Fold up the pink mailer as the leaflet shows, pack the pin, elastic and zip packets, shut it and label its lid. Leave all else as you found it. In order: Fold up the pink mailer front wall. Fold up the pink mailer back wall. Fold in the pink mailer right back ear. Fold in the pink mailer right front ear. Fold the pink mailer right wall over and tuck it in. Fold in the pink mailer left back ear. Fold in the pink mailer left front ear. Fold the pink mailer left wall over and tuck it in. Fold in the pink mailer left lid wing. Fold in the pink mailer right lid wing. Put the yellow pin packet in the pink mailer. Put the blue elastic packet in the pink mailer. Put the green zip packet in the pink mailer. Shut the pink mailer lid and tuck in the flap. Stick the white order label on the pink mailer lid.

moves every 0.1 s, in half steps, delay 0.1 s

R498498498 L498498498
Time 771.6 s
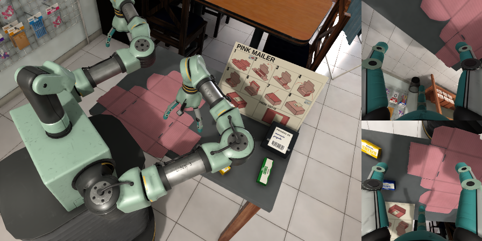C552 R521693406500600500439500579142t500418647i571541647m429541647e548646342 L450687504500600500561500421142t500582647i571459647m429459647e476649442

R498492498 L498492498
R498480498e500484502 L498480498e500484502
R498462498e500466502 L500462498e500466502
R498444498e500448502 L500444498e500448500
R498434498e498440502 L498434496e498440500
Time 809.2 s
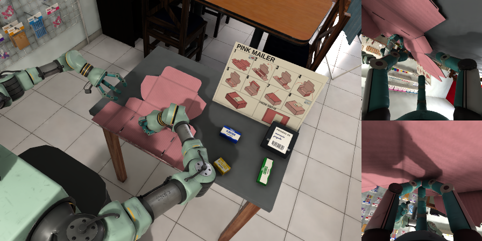C552 R477732419445577532440491420004t500489647i507505645m490506647e526677333 L448719458584548474475576560066t500541646i536479646m464479646e357680417

L513510515496496500500
hold
hold
hold
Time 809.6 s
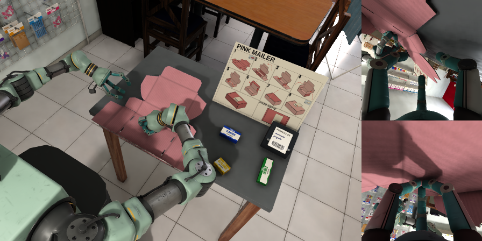C552 R477732419445577532440491420004t500489647i507504645m490506647e526677333 L449720460584547474475577559066t500541646i536479646m464479646e361680418

hold
hold
L502500500
hold
hold
L502500500
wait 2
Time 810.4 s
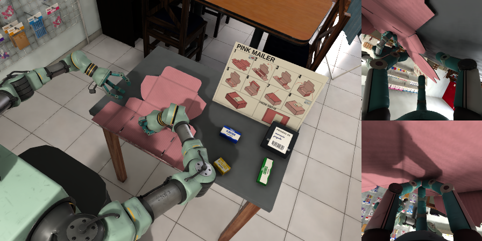C552 R477732419445577532440491420004t500489647i507504645m490506647e526677333 L449721460584548475474577559066t500541646i536479646m464479646e361680418

hold
L521496488t500509500i508496500m492496500
L540494476498500500500t500517500i515492500m485491500
L567492462496498500500t500518500i516491500m484491500
L584492453
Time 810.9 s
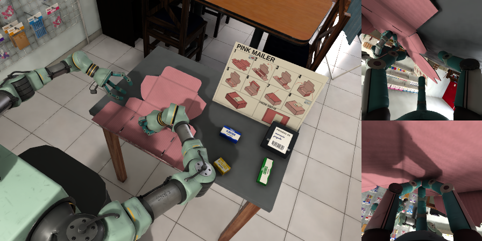C552 R477732419445577532440491420004t500489647i507504645m490506647e526677333 L452720459584548474474577559082t500550647i542476647m458476647e362681418

L594492448498498502500
L592492448t500502500
Ri550507507 L582494451502498504500m499499500
L572496452504500504500
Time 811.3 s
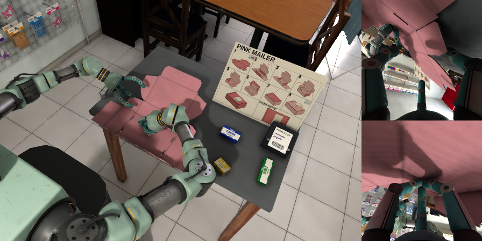C552 R477732419445577532440491420004t500489647i507504645m490506647e526677333 L466719451584548474473578557106t500561647i553470647m448470647e367683417

L558494449510504505500
L544488448518506504500
L522482448529510508500t500499500
L504482448537512509500
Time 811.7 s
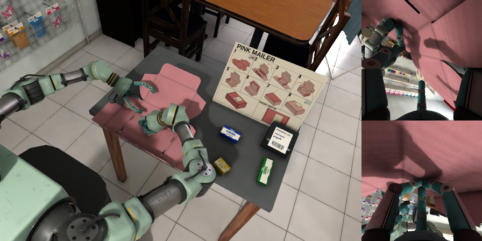C552 R477732419445577532440491420004t500489647i507504645m490506647e526677333 L476719443582551476472573562107t500563646i553470647m447469647e370683417

L494486448541512509500
L490492453543512506500t500497501
L488496459545512504500t500496501
L487500461544514502500t500495501
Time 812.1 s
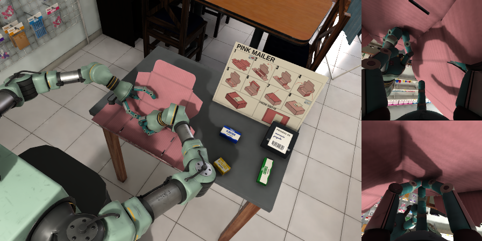C552 R477732419445577532440491420004t500489647i507504645m491506647e526677333 L476717435578560484473556578108t500564646i552470647m447469647e365679418

L487506463544514500500i504498500
Rm497497501 L485510463544516498500t500495501i506496500
Rm496497501 L485514465546514496500i507494500
L485516469545512492500t500494500i502498500
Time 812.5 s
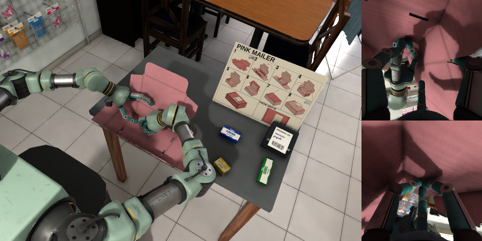C552 R477732419445577532440491420004t500489647i507504645m491505647e526677333 L473718430578563495481532593108t500564647i553470647m447469647e358678419

Rm500501500 L486516473543512488500
L488516479541512488500t500494500i499501500
L490518483533512491500t500493501
Rt500498501 L491520489526510496500
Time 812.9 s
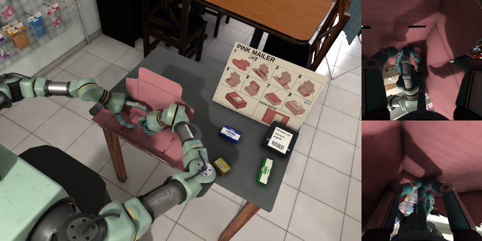C552 R477732419445577533440491420003t500491646i507504645m490505647e527677332 L471721427581559503488511599109t500564646i555469647m447469647e353681417

Rt500497501 L495526490t500491501i499500500
R503528494t500496500 L497532492508504501500
R503516494i550509507 L499540494t500490501
R505500494t500496500 L499544494t500490501i504501500
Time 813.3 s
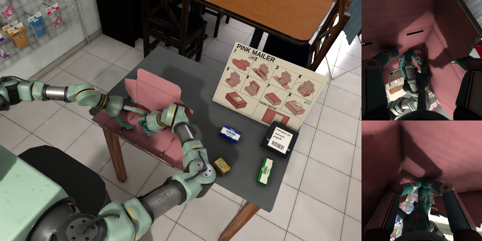C552 R477732419445577533440491421003t500491646i508502645m490506647e527677332 L469723426583556506493499600106t500564646i548468647m447469647e352683415

R511480489t500496501 L501542494t500490501i508500500
R521462482 Lt500490501i514498500
R535450467i540511504 Lt500491501i520498500
R546442454i530510503m500499500 Li524498500
